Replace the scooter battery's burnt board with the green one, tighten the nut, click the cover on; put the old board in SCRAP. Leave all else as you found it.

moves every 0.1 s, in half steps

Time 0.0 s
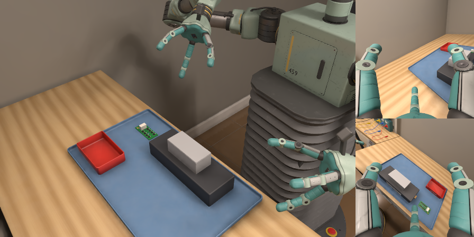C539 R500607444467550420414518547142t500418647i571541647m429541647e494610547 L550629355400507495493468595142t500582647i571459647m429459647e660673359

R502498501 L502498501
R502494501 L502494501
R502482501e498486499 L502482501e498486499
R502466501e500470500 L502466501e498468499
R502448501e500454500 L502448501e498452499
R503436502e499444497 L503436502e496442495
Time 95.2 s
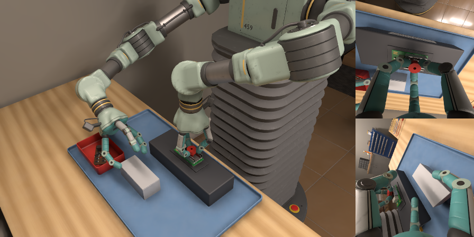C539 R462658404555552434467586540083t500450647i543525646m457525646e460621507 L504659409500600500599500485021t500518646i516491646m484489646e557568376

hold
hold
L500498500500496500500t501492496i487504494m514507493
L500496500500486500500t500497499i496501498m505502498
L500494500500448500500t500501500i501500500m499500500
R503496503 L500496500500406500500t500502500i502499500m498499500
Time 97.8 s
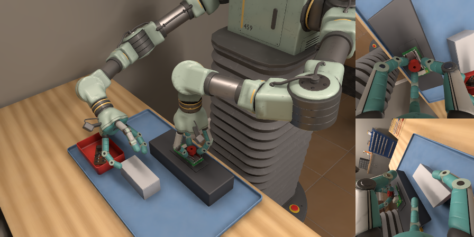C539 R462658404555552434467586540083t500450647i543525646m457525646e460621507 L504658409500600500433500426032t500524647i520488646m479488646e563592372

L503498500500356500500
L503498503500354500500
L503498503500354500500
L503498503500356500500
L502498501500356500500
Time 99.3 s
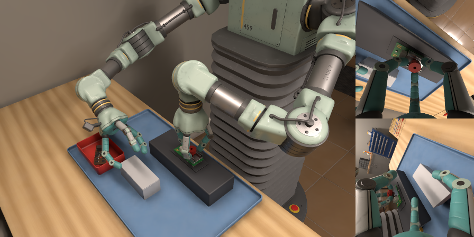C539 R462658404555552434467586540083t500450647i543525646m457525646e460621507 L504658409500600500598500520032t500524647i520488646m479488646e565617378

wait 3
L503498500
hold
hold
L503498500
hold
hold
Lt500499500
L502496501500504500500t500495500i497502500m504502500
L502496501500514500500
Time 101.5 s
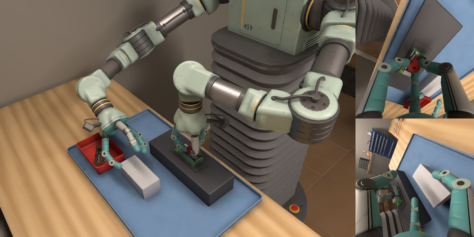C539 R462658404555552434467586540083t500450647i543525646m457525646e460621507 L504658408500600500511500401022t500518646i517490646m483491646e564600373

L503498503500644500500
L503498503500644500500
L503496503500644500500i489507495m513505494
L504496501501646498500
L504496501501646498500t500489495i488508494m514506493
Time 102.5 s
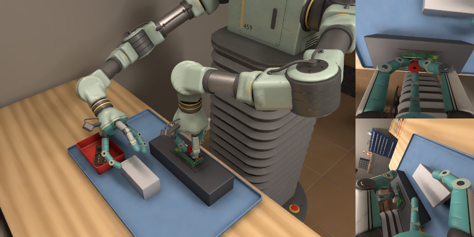C539 R462658404555552434467586540083t500450647i543525646m457525646e460621507 L504659409500600500407500537021t500518646i516491646m483491646e561583372

L504496501500646500500
L504496498500646500500
L504496498500646500500
L504496498500644500500
L504496498500644500500
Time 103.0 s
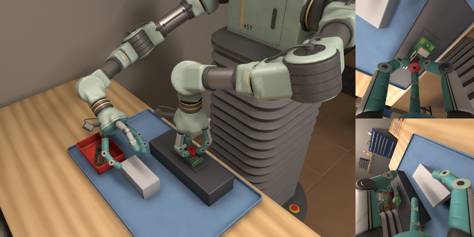C539 R462658404555552434467586540083t500450647i543525646m457525646e460621507 L504659409500600500484500599021t500518646i517491646m484491646e560576373

L504496498500644500500
L503496500500644500500
L501496498500644500500
L501496498500646500500
L501496498499646502500
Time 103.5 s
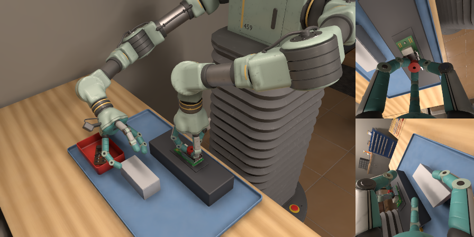C539 R462658404555552434467586540083t500450647i543525646m457525646e460621507 L504659409500600500576499565021t500518646i517491646m484491646e558571374

L501496498499646502500
L501496498499638502500
L501496498500598500500
L502496501500554500500
hold
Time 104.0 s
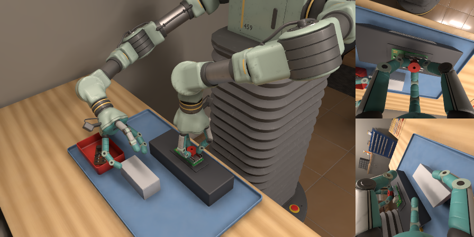C539 R462658404555552434467586540083t500450647i543525646m457525646e460621507 L504659409500600500599500488021t500518646i517491646m484490646e557567376

Li484508492m516507492
hold
hold
L500496500499496502500t500494497i492504496m508504496
L500496500500486500500t500501500i500501500m501500500
L502496501500448500500t500501500i501499500m499499500
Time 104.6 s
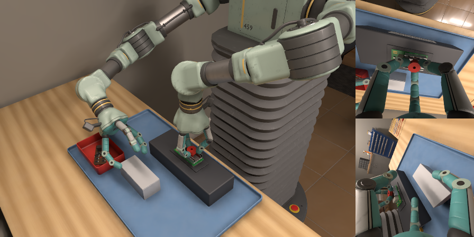C539 R462658404555552434467586540083t500450647i543525646m457525646e460621507 L504659409500600500599500487023t500519647i518490646m484490646e557567376

L502496501500406500500t500502500i502498500m498498500e507522492
L503498500500374500500t500502500i502498500m497499500
L504498501500360500500
L503498503500356500500i500500499m499500500
L503496503500356500500i499500500
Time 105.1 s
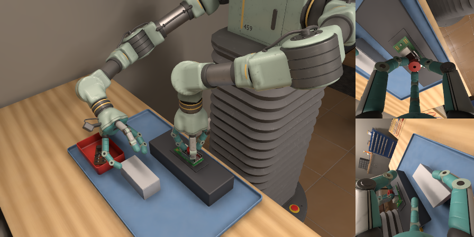C539 R462658404555552434467586540083t500450647i543525646m457525646e460621507 L504658408500600500578500563029t500522647i520489646m481489646e559571374

L503498503500356500500t500501500
L503498500500356500500t500502500i500500501m499500500
L502498501500356500500i501499500m499499500
L502498501500356500500
L502498501498354499500
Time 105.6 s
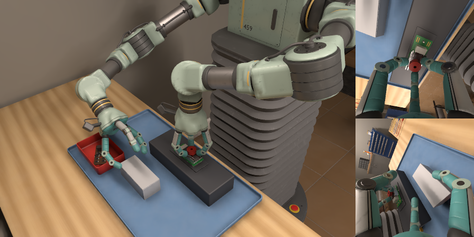C539 R462658404555552434467586540083t500450647i543525646m457525646e460621507 L504658408500600500486500599031t500524647i520488646m480488646e560576373

L502498501498354499500
L502498501500354500500
L502498501499356502500
L503498500499356502500
L504498501500356500500
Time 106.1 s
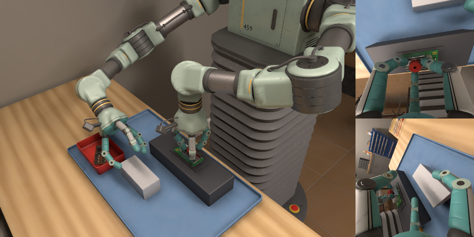C539 R462658404555552434467586540083t500450647i543525646m457525646e460621507 L504658408500600500408500539032t500524647i521488646m480488646e562583372

L503498503500356500500e507544498
L503498503500356500500
L502498501500354500500
L502498501500354500500
L502498501500354500500
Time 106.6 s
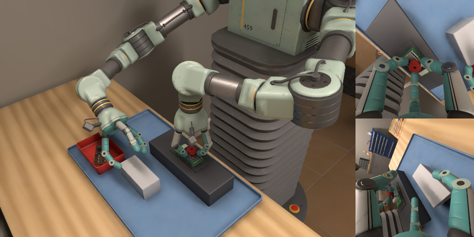C539 R462658404555552434467586540083t500450647i543525646m457525646e460621507 L504659408500600501420500441032t500524647i521488646m480488646e563591371

L502498501498356499500
L502498501498356499500
L502496501500356500500
L502498501500356500500
L504498501500356500500
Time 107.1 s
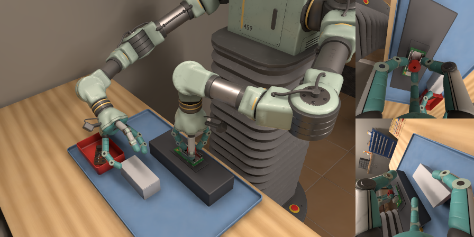C539 R462658404555552434467586540083t500450647i543525646m457525646e460621507 L504658408500600500510500400032t500524647i521488646m480488646e564599372

L504498501500356500500
L503498503500356500500
L502498501500356500500e498552517
L502498501500356500500
L502498501500362500500
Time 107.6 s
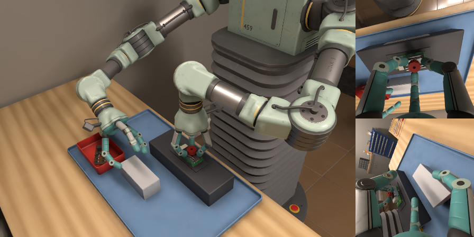C539 R462658404555552434467586540083t500450647i543525646m457525646e460621507 L504659408500600500590500457032t500524647i521488646m480488646e565609375

L502498501498370499500e496550523
L502498501498400499500e495548524
L503498503500440500500
hold
L502496501
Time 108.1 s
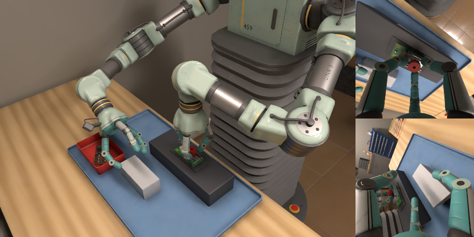C539 R462658404555552434467586540083t500450647i543525646m457525646e460621507 L504659409500600500598500519032t500524647i521488646m480488646e565617378

hold
hold
L502498501500504500500t500494499i497502500m504502500
L502498501500514500500t500494499
L502498501500552500500t500495500i496502500m504503500
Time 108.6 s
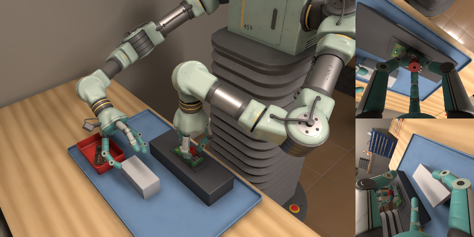C539 R462658404555552434467586540083t500450647i543525646m457525646e460621507 L504659409500600500599500516025t500519646i519489646m482489647e565617378

L502498501499594502500t500501500i496502500m501501500
L502498501499626502500t500499500i499501500e497448479
L502498501500640500500t500494498i495505497m507503497
L503496500500644500500t500490496i491508495m511506495
L503496500500644500500t500489495i489508494m513508493
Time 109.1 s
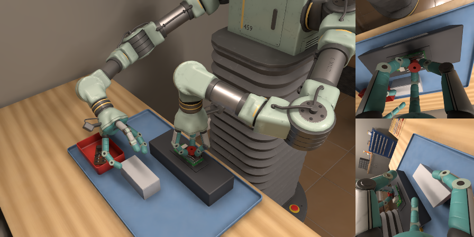C539 R462658404555552434467586540083t500450647i543525646m457525646e460621507 L504659409500600500574500433022t500519646i517490646m484490646e565608374

L503496500500644500500t500491496i491506495m510507495
L502496501500644500500
L502496501500644500500i491506495
L502496501500644500500
L502496501500644500500
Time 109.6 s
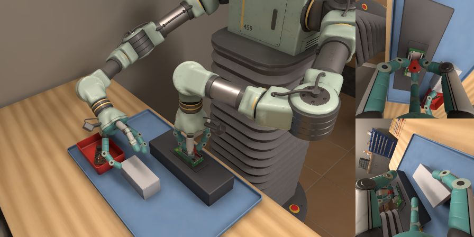C539 R462658404555552434467586540083t500450647i543525646m457525646e460621507 L504659408500600500480500402022t500518646i516490646m483491646e564598372

L502496501500644500500t500491496i491507495m511507494
L502496501500644500500
L504496501500644500500t500489495i489508494m513508493
L504496501500644500500i488508493m514509492
L504496501500646500500t500488494
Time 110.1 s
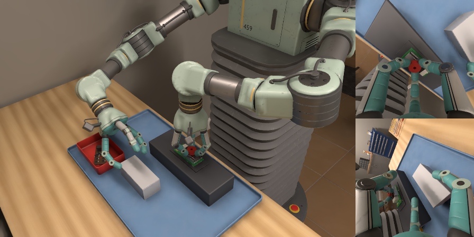C539 R462658404555552434467586540083t500450647i543525646m457525646e460621507 L504659408500600500406500466022t500519646i516491646m483491646e563589371

L502496501500646500500t500487494i487509493m515509492
L502496501500646500500i488508493
L504496501500644500500
L504496501500644500500
L504496501500644500500
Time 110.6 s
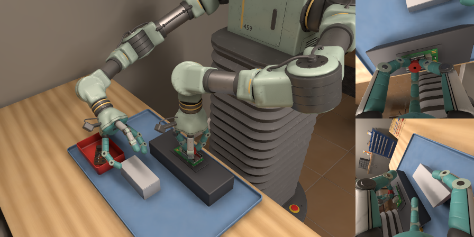C539 R462658404555552434467586540083t500450647i543525646m457525646e460621507 L504659409500600500423500564021t500519646i516491645m484491646e561582372

L503496500500644500500
L503496500500644500500
L503496500500644500500
L503496500500646500500
L503496500500646500500
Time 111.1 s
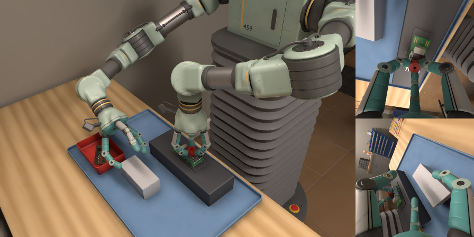C539 R462658404555552434467586540083t500450647i543525646m457525646e460621507 L504659409500600500515500599021t500519646i516491646m484491646e560575373

L503496500500646500500
L503496500499644502500m514510492
L503496500499644502500
L503496500500644500500
L503496500500646500500
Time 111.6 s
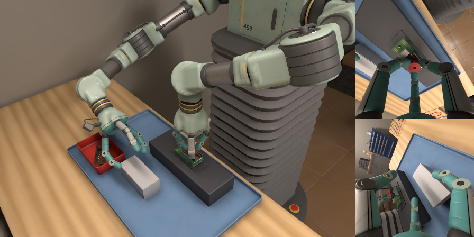C539 R462658404555552434467586540083t500450647i543525646m457525646e460621507 L504659409500600500592500538021t500518646i516491646m484491646e558570375

L503496500500638500500
L503496500500600500500
hold
L503496500500520500500
hold
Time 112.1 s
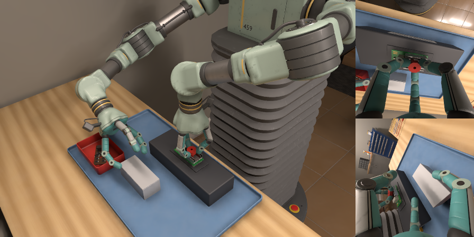C539 R462658404555552434467586540083t500450647i543525646m457525646e460621507 L504659409500600500599500485021t500518646i516491646m484491646e557567376

hold
hold
R508508497 L503494500500496500500t500493497i494504497m507506497
R512522489 L503494500500486500500t500501500i499500500m501500500
R520542480 L503494500499448502500t500502500i501499500m499499500
R526554473 L503496500499406502500t500503500i502499500m498499500
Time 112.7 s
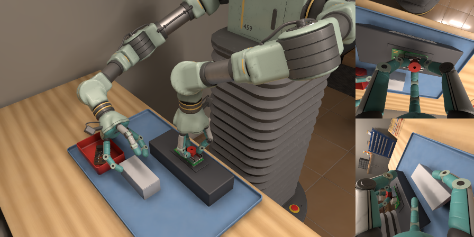C539 R463661403555551434467586540083t500450647i543525646m457525646e462622505 L504659409500600500600500494025t500520647i518490646m483490647e557567376

R527560475 L503496500500374500500m497499499e504528493
R523560480 L503498500500360500500
R515550489 L502498501500356500500t500501500
R508538497t500504500i496498500m504498500 L503498503500356500500t500501500m499500500
R504522501t500505500 L503498503500356500500
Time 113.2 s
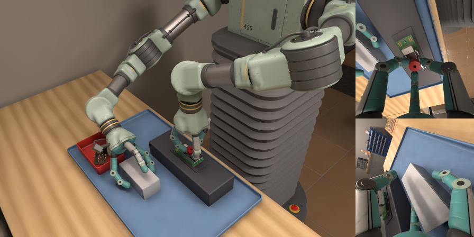C539 R467673399555551434467586540082t500450647i543524646m458524646e467627498 L504659408500600500563500578029t500523646i520489646m480489646e559572374

Rt500505500i496498500m504497500 L503498503500356500500t500501500
Rt500505500i496498500m504497500 L500498503499356502500i501499500m499499501
Rt500505500i496497500m504498500 L502498501499354502500
Rt500505500i496497500m504498500 L502498501500354500500
Rt500505500i496498500m504498500 L502498501500354500500
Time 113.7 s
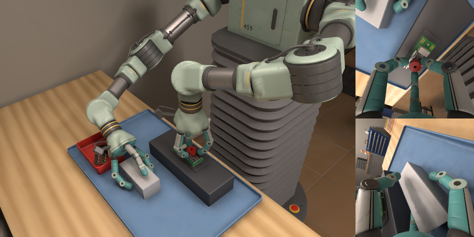C539 R466675399555552434467586540067t500459647i537521647m464521646e468627498 L504659408500600500466500594031t500523646i520488646m479488647e560577373

Rt500506500i496498500m501500500 L502498501500356500500
Rt500506500i500501500m500501500 L502498501500356500500
Rt500506500i500501500 L502496501500356500500
Rt500506500 L503498503500356500500e508542497
Rt500506500 L503498503498356499500
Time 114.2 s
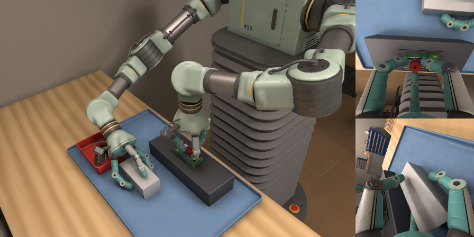C539 R466675399555552434467586540061t500468647i536521647m464521646e468627498 L504659408500600501402500519032t500523647i520488646m479488647e562584372

Rt500506500 L503498503498356499500
Rt500506500 L502498501498354499500
Rt500506500 L502498501500354500500
Rt500506500 L502498501499354502500
Rt500501500i499499500 L502498501500356500500
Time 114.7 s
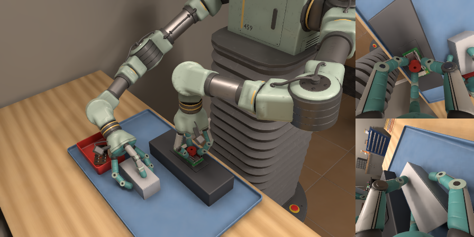C539 R466675399555552434467586540056t500476647i536521647m464521646e468627497 L504659408500600501433500425032t500523647i520488646m479488647e563592371

Rt500505498i492495499m507495499 L503498503500356500500
Rt500510496i486492497m514491497 L502498501500356500500
Rt500513494i482490495m518489495 L502498501498356499500
Rt500513494m517491495 L502498501498356499500
L502498501500356500500e499548513
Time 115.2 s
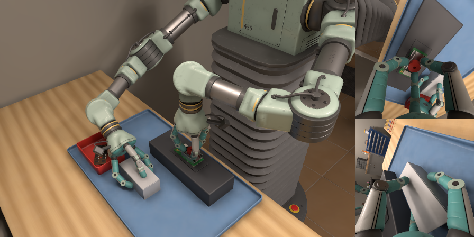C539 R466675399555552434467586540051t500478646i534519646m465519646e468627497 L504659408500600500529500404032t500523647i520488646m479488647e564601373

L502498501500354500500
Rt500511495 L503498503500354500500
L503496503500356500500
L503496503500364500500
L502498501499372502500e496552523
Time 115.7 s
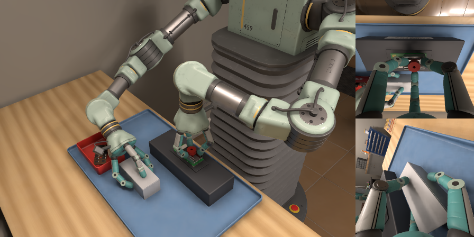C539 R466675399555552434467586540051t500478646i534519646m466519646e468627498 L504659408500600500597500476032t500523647i520488646m479488647e565610375

L502498501500400500500e496554526
L502498501500440500500
hold
hold
hold
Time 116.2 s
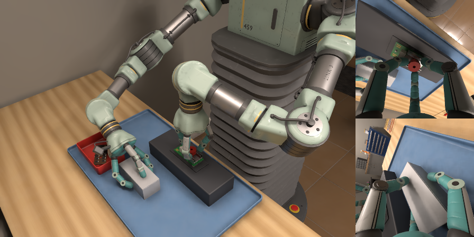C539 R466675399555552434467586540051t500478646i534519646m466519646e468627497 L504659408500600500598500520032t500523647i520488646m479488647e565617378

Lt500499500m501501500
Ri483492495m517492495 L502498501500504500500t500495500i496502500m505503500
L502498501500514500500
L502498501500552500500t500495500m505503500
L502498501500594500500i501500500m501500500
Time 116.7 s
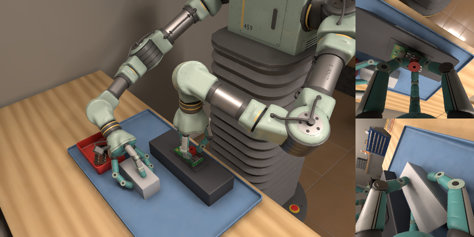C539 R466675399555552434467586540051t500478646i534519646m466520646e468627497 L504659408500600500600500504025t500519647i518489647m482490647e565616378

L502498501500626500500t500496498i494504498m507503497e496450480
R503496503 L502498501500640500500t500491496i488508494m513507493
R503488503 L502498501500644500500t500488494i483511491m518509490
R502478504 L502498501500644500500t500488494i485511491
R499468507 L503496503500644500500
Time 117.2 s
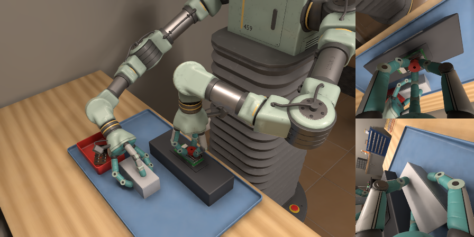C539 R466673399555552434467586540051t500478646i534519646m466520646e467627498 L504659408500600500558500419022t500518646i516489646m484491646e565606374

R496462510t500510496i482493495m518492495 L503496503500644500500
R494462513 L504496501500644500500
R494462513 L503496500500644500500
R494466513 L503496500500644500500
R495468512 L503496500500644500500
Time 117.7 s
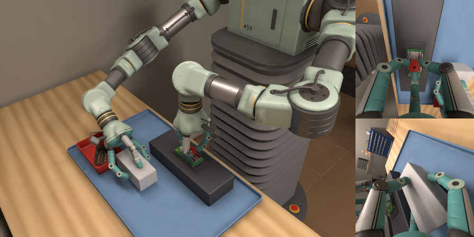C539 R464667401555552434467586540051t500478646i534520646m466520646e464625502 L504659409500600500461500408021t500518646i516490646m484491646e564597372

L504496501500644500500
R500486506 L503496500500644500500
L503496500500644500500
L503496500500644500500i487511492m517508491
L503496500500644500500
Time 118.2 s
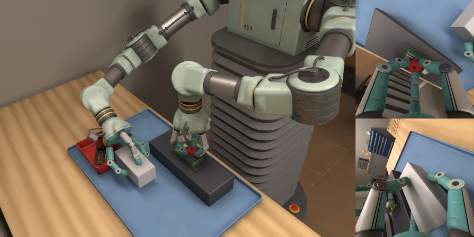C539 R464665401555552434467586540051t500478646i534520646m466520646e463624503 L504659409500600500401500486022t500518646i516490646m483491646e562588372

L503496500500646500500
Rm518493495 L503496500500646500500
L503496500500646500500
L503496500500644500500
L503496500500644500500
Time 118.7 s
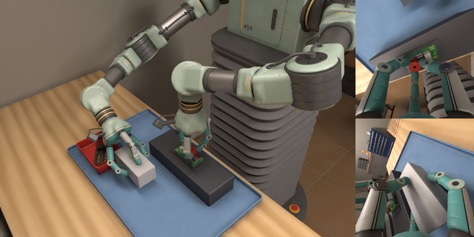C539 R464665401555552434467586540051t500479646i534520646m466520646e463624503 L504659409500600500437500578021t500519646i517491646m484491646e561580372

L503496500500644500500
L502496501500646500500
L502496501500646500500
L502496501500646500500
L502496501500644500500
